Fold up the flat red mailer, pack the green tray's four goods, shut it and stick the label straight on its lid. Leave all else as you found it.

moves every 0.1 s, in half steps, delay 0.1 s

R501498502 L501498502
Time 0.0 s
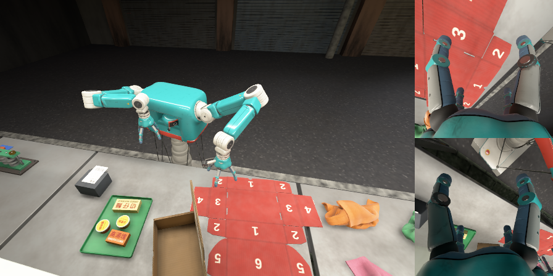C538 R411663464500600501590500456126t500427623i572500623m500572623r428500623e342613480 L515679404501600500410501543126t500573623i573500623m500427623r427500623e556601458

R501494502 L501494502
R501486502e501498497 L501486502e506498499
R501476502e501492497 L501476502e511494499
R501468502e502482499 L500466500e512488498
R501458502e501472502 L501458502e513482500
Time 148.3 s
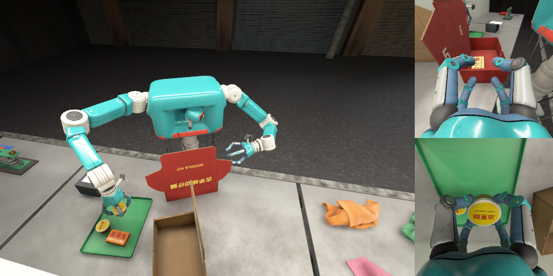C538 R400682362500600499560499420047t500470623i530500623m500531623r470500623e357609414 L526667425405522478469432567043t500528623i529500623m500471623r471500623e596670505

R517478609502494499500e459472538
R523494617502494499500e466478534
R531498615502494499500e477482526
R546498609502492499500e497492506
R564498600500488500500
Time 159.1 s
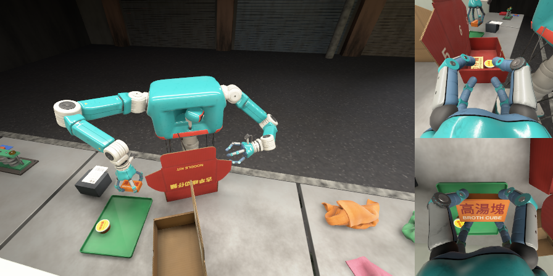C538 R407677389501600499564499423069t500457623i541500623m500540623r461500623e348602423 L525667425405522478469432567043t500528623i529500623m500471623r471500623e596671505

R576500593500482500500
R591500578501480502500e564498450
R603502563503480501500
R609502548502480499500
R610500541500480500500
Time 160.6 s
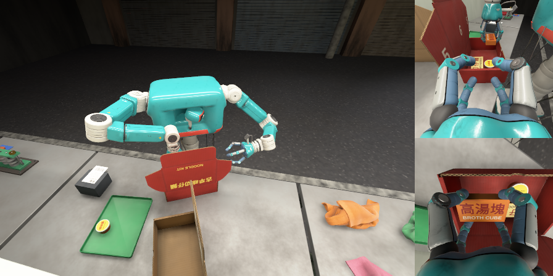C538 R455684418500600499585499448069t500457623i541500623m500540623r461500623e388606403 L526667425405522478469432567043t500528623i529500623m500471623r471500623e596671505

R500582500
R501570502m499485497r514501497
R501552502m499485497r514501497
R501536502
R498526501m499485497r514501497e504514500
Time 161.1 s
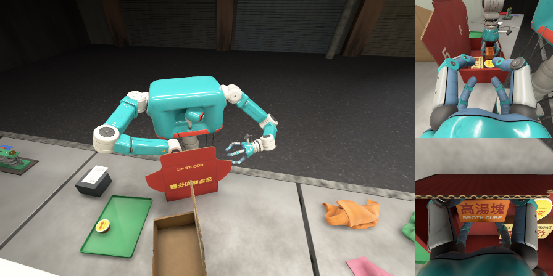C538 R456703418500600499585499448069t500457623i541500623m500540623r461500623e391620402 L525667425405522478469432566043t500528623i529500623m500471623r471500623e596671505

R498512501m499485497r514501497
R501506502m499486497r514501497
Rm499486497r514501497
Rm499486497r514501497
Rt500507499i489500498m499489498r511500498
Rt500502500i496500500m500496500r504500500
R498500501t500499500i501500500m500501500r499500500
R499498503t500498500i502500500m500502500r498500500
R501492502t500497500i503500500m500503500r497500500
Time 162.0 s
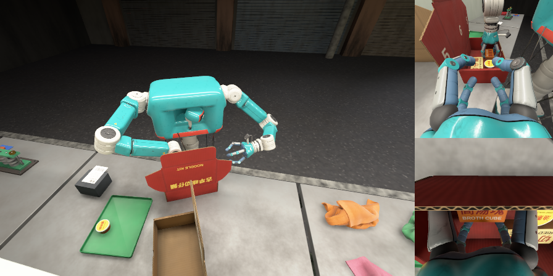C538 R455705418501600499585499448071t500456623i542500623m500541623r460500623e392622402 L525667425405522478469432567043t500528623i529500623m500471623r471500623e596671505

R500468500t500496500i504500500m500504500r496500500
R501438497t500495500i505500500m500506500r493500500
R502410487t500497500m500505500
R499396476t500499500m500503500r496500500
R475406470500502500500t500501500i501500500
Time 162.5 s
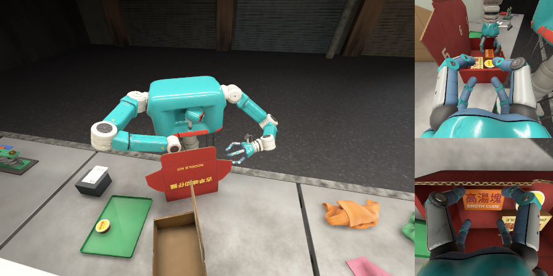C538 R456693416501600499585499448083t500451623i547500623m500547623r453500623e390614402 L525667425405522478469432567043t500528623i529500623m500471623r471500623e596671505

R443426469500504500500e430444521
R410458471500504500500
R391484474500504500500
R384498473501506502500
R385498470501506502500
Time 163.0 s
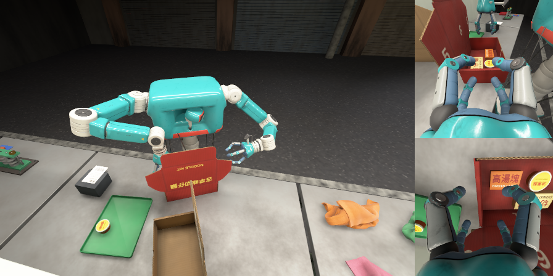C538 R441678409501600499584499446083t500452623i548500623m500548623r452500623e369603409 L526668425405522478469432567043t500528623i529500623m500471623r471500623e596671505

R389498461500506500500
R395498447500506500500
R404498431500506500500e449494545
R417498415498506501500e473498526
R432498402498504501500e492504506
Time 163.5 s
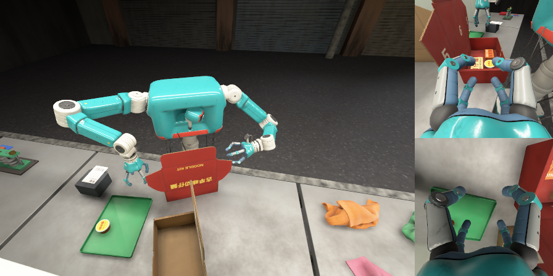C538 R409678396501600500580499441083t500452623i548500623m500548623r452500623e346601424 L525667425405522478469432567043t500528623i529500623m500471623r471500623e596671505

R443500397e511510487
R452500392498502501500
R454504391498504501500
R447516399
R442528411498502501500
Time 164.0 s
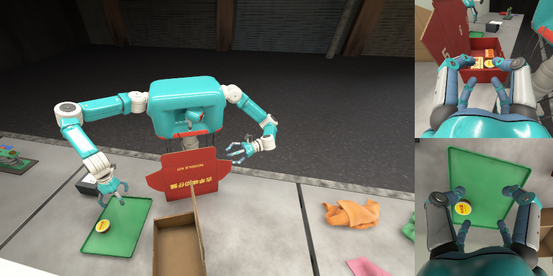C538 R393679367501600500578499438083t500452623i548500623m500548623r452500623e349605421 L525667425405522478469432567043t500528623i529500623m500471623r471500623e596671505

R445536434
R454536456
R473520478
R490504494
R499498503
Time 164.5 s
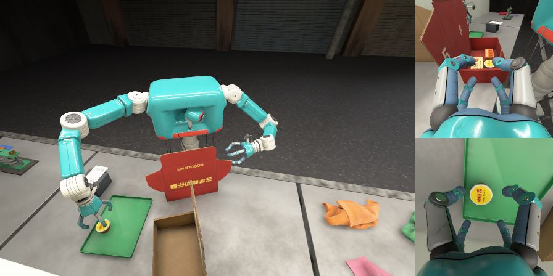C538 R380687352501600500578499437083t500452623i548500623m500548623r452500623e354613416 L525667425405522478469432566043t500528623i529500623m500471623r471500623e596671505

hold
R499502503t500504500i495500500m500495500r504500500
R498522501501500502500t500505500r505500500
R498544501500500504500t500505500i495500500m500495500r505500500e511514492
R496554502500500504500t500505500i495500500m500495500r505500500
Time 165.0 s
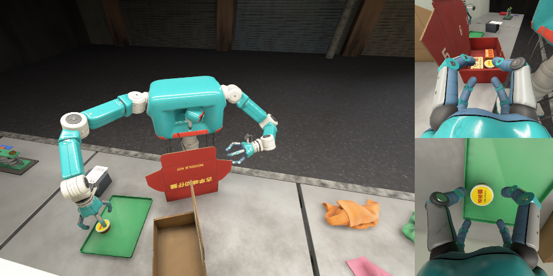C538 R380690352500600500578500437077t500455623i545500623m500545623r454500623e354614416 L525667425405522478469432567043t500528623i529500623m500471623r471500623e596671505

R498550501500500504500t500505500i495500500m500495500r505500500
R497540504t500505500i495500500m500495500r505500500
R498528501t500505500i495500500m500495500r505500500
R498520501t500505500i495500500m500495500r505500500
R501518502t500505500i495500500m500495500r505500500
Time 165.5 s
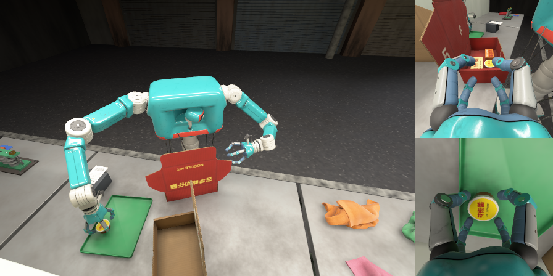C538 R379702352497600500578503437063t500462623i539500623m500539623r461500623e357619414 L525667425405522478469432567043t500528623i529500623m500471623r471500623e596671505

Rt500505500i495500500m500495500r505500500
Rt500505500i496500500m500495500r505500500
Rt500505500i495500500m500495500r505500500
Rt500505500i496500500m500495500r505500500
R500498500t500500499i496500500m500501500r499500500
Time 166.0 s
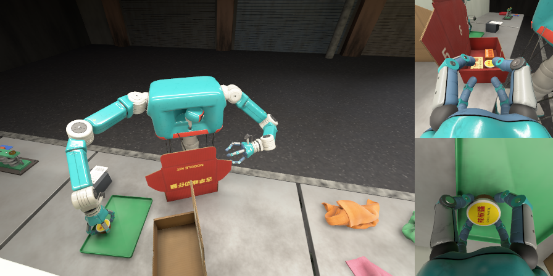C538 R379705352497600500578502437050t500469623i532500623m500532623r467500623e357621413 L525667425405522478469432567043t500528623i529500623m500471623r471500623e596671505

Rt500502499i499500500m500498499r502500499
Rt500506498i493500498m500492498r508500498
R499494503t500511497i488500496m500486496r515500496
R499480503t500512496i485500495m500483495r517500495
R498462501
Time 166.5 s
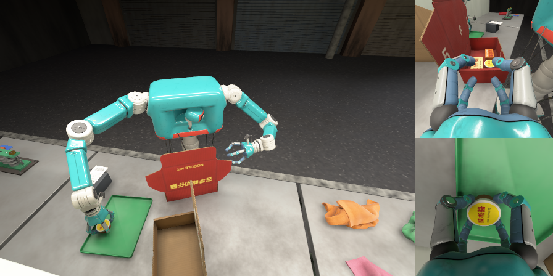C538 R379704352497600500578503437048t500470623i530500623m500531623r469500623e357621413 L525667425405522478469432566043t500528623i529500623m500471623r471500623e596671505

R500454500
R501458502
R501474502t500511497
hold
hold
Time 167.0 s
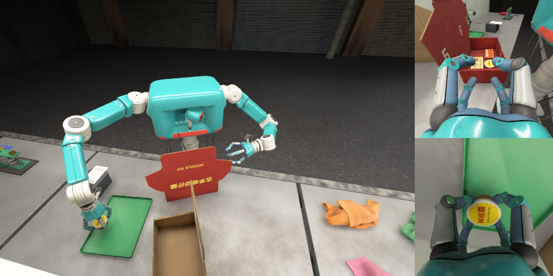C538 R379696352497600500578502437047t500471623i530500623m500531623r469500623e356617415 L525667425405522478469432567043t500528623i529500623m500471623r471500623e596671505

hold
R499456503
R502416508e487452514
R518408538
R537428573500498500500
R550456598499496498500
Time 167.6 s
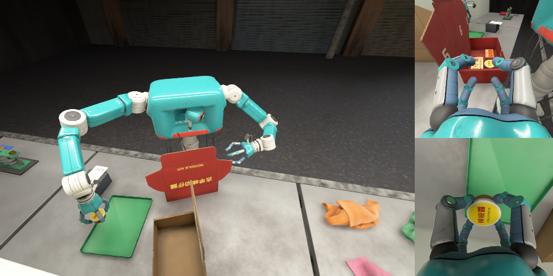C538 R381683355497600500578502437047t500471623i530500623m500531623r469500623e352608418 L526667425405522478469432567043t500528623i529500623m500471623r471500623e596670505

R559482611
R564496616499496498500
R567498614
R577498606501496497500e503488501
R587500596501494497500e522490482
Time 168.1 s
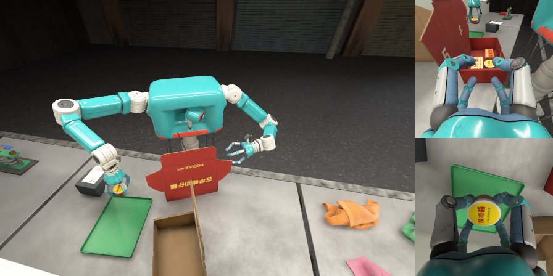C538 R397678384498600498580501440047t500471623i530500623m500531623r469500623e344602427 L525667425405522478469432567043t500528623i529500623m500471623r471500623e596671505

R599502581499494498500
R611500564499494498500
R621500545498494496500
R624502529
R626500519499496498500e618512440
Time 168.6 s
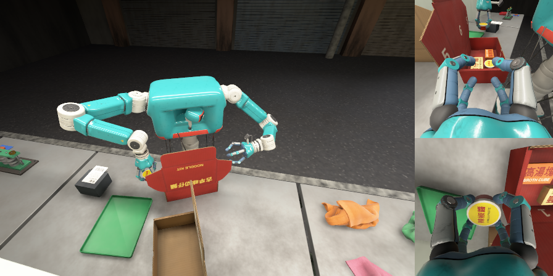C538 R425678403500600496583498444047t500471623i530500623m500531623r469500623e358602415 L525667425405522478469432567043t500528623i529500623m500471623r471500623e596671505

R623500514499494498500e615504453
R603500511498494496500
R575500510
R539498504
R513496502
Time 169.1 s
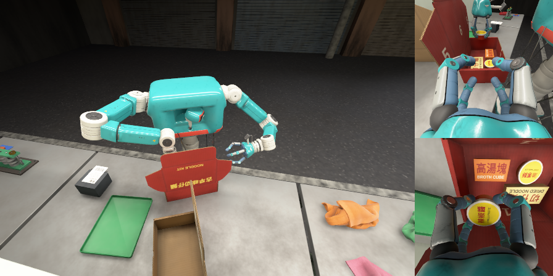C538 R455679406501600495585496448047t500471623i530500623m500531623r469500623e385605404 L526668425405522478469432566043t500528623i529500623m500471623r471500623e596671505

hold
hold
R501530493
R503564485
R504580482
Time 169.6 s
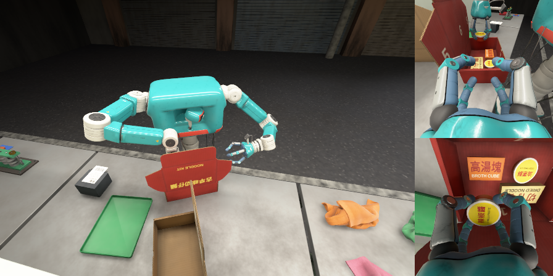C538 R457682405502600495585496448047t500471623i530500623m500531623r469500623e387607403 L526667425405522478469432567043t500528623i529500623m500471623r471500623e596671505

R505580484
R505568488
R503552494
R501536497
R500524500e504512500
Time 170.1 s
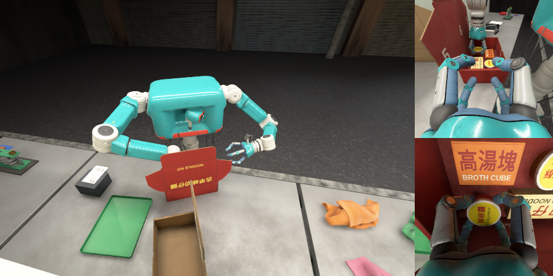C538 R458702401502600495585496448047t500471623i530500623m500531623r469500623e391620402 L525667425405522478469432566043t500528623i529500623m500471623r471500623e596671505

R499512503e504502500
hold
hold
hold
Rt500508498i489501497m499488497r512501497
R498498501t500503499i496500499m500496499r504500499
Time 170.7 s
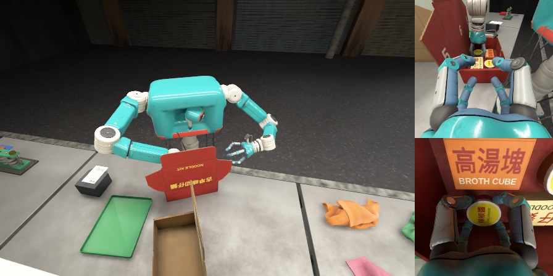C538 R458705401502600495585496448047t500471623i530500622m500531623r469500623e392621402 L525668425405522478469432567043t500528623i529500623m500471623r471500623e596670506

R498496501t500499500i501500500m500501500r499500500
R498490501t500498500i502500500m500502500r498500500
R498472505t500497500i503500500m500503500r497500500
R498454513t500496500i504500500m500504500r496500500
R495450521t500492500i507500500m500507500r493500500
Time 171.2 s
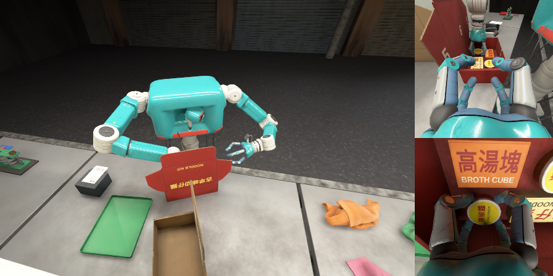C538 R458702402502600495585496448053t500468623i533500623m500534623r466500623e391620402 L525668425405522478469432566043t500528623i529500623m500471623r471500623e596670506

R493454524i506500500
R493472517m500503500r497500500
hold
R501498502
hold
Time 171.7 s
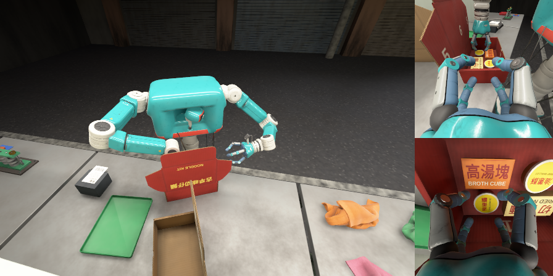C538 R456694405502600495585496448066t500460623i539500623m500540623r461500623e389614402 L525667425405522478469432567043t500528623i529500623m500471623r471500623e596670505

hold
hold
R500494500 L500494500
R500484500e496502500 L500486500e496494500
R500472500e492498502 L499472503e494482501
R499460503e491490505 L499460503e496468502
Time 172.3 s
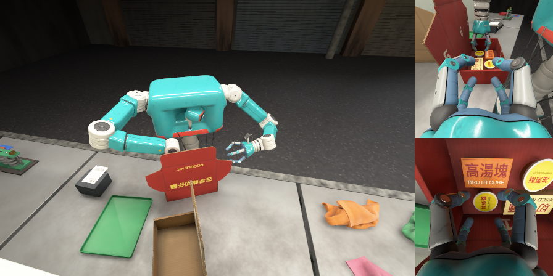C538 R457693405502600495585496448066t500460623i539500623m500540623r461500623e388615402 L526666425405522478469432567043t500528623i529500623m500471623r471500623e596670505

R499452503e491482505 L499452503e500460500
R501448502e493478504 L500448500e499458498
R500450500e495474503 L500450500e499458498
R499456503e497474504 L501456502e498460501
R501458502e497474504 L499458503e498460501
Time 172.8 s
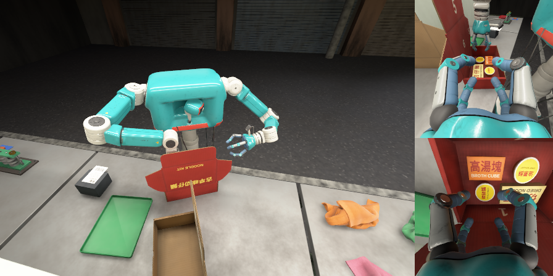C538 R457679405502600495585496448066t500460623i539500623m500540623r461500623e386609403 L525653425405522478469432567043t500528623i529500623m500471623r471500623e595659505

R501458502e497474504 L498456501e498460501
R498456501e497472504 L498456501e498460501
R498458501e497472504 L501458502e498460501
R501460502e497472504 L501460502e496462502
R501454502e497472504 L499456503e498460501
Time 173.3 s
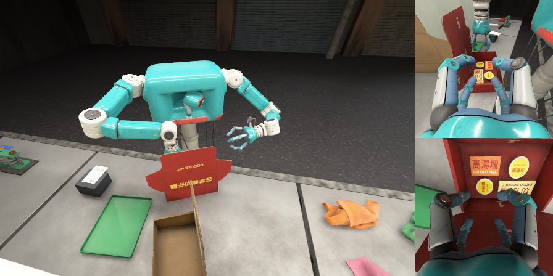C538 R457669405502600495585496448066t500460623i539500623m500540623r461500623e385601404 L526642425405522478469432567043t500528623i529500623m500471623r471500623e595648505

R498454501e497472504 L498454501e500460500
R499460503e497476504 L498458501e498462501
R501460502e497478504 L500460500e496462502
R501464502e497480504 L501464502e495462503
R500472500e498488505 L501474502e496470505
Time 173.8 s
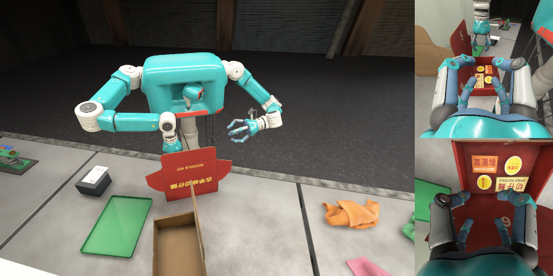C538 R457657406502600495585496448066t500460623i539500623m500540623r461500623e385594405 L525631425405522477469432567043t500528623i529500623m500471623r471500623e594637505

Re497502504 L499488503
hold
hold
hold
hold
hold
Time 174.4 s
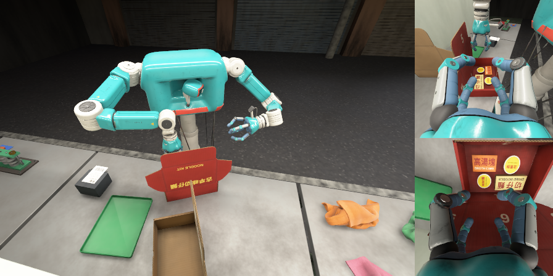C538 R457655405502600495585496448066t500460623i539500623m500540623r461500623e385593406 L525629425405522478469432566043t500528623i529500623m500471623r471500623e594633506

B493500500
B479500500
B465500500
B455500499
B452500498
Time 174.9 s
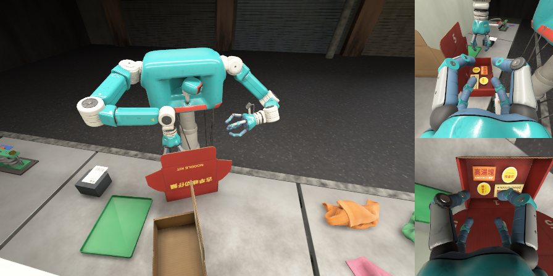C538 R454655416502600495585496448066t500460623i539500623m500540623r461500623e383593414 L523629436405522478469432566043t500528623i529500623m500471623r471500623e592633514

B457500498
B468500498
B483500498
hold
hold
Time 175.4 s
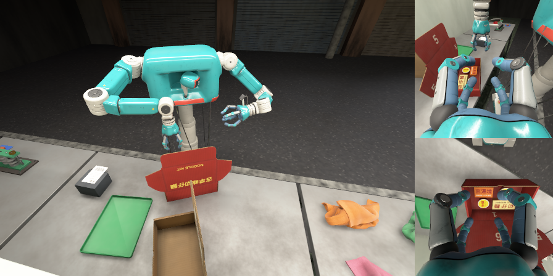C538 R451655433502600495585496448066t500460623i539500623m500540623r461500623e379593432 L519628453405522477469432567043t500528623i529500623m500471623r471500623e588633533

hold
hold
hold
hold
hold
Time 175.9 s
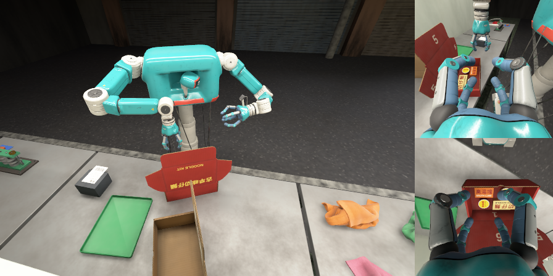C538 R450655433502600495585496447066t500460623i539500623m500540623r461500623e378593433 L519628453405522478469432567043t500528623i529500623m500471623r471500623e588633532

hold
hold
R509496466t500503500i498500500m500497500r503500500 L500498482t500498500i497500500m500502500r501500500 B500500500
R516496428501502497500t500511500i489500500m500489500r511500500 L502498461t500496500i495500500m500505500r504500500
R507496410510514485500t500512500i488500500m500488500r512500500 L503498446
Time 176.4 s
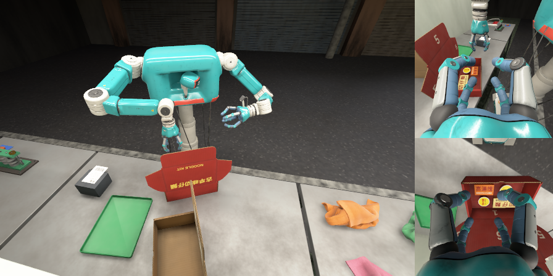C538 R452655427502600495585496447063t500462623i538500623m500538623r462500623e379593433 L519629450405522478469432567042t500527623i528500623m500472623r471500623e588633531

R490494413519528472500t500512500i488500500m500488500r512500500 L503498442503500501500r504500500
R463494438528542455500t500503499i497500499m500496499r504500499 L500498436t500498499i495500498m500504498r504500499
R445492468536550445500t500507498i491500498m500490497r510500497 L501498429t500492497i488500495m500511495r511500496
R440490480540556443500t500501500i499500500m500499500r501500500 L503496424500498500500t500499500i497500500m500502500r502500500
R443486478543556444500t500504499i495500499m500494499r506500499 L503498424t500495499i493500498m500508498r507500498
